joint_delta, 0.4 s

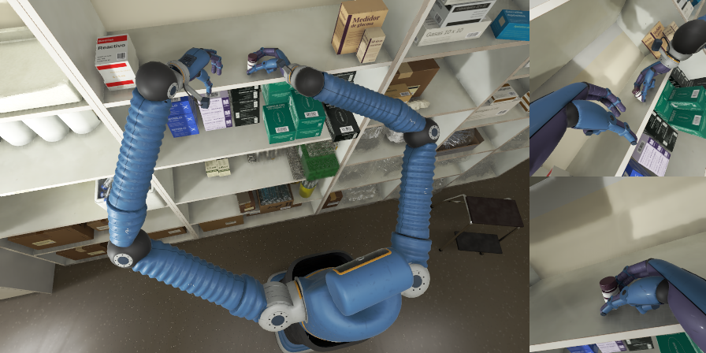R joints 119 20 -76 87 -117 62 -59, 752 176 1700, 37 82 -43, 93 -35 12, 30, tips 15 20 145, 24 65 142, 6 65 142, -9 34 59. L joints 138 52 -81 82 111 -76 8, 619 320 1790, 35 -24 -90, -74 52 -43, 46, tips 14 -11 144, 24 -72 143, 6 -72 142, -9 -31 70. Torso joints 472. Camera -21 311 2400, 44 -11 -89, -21 -98 2

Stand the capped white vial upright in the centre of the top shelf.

R500500500500500500500485t500516500i498488496m499490497r500500500 L501499500499500499500499t500500500m500500500r500500500
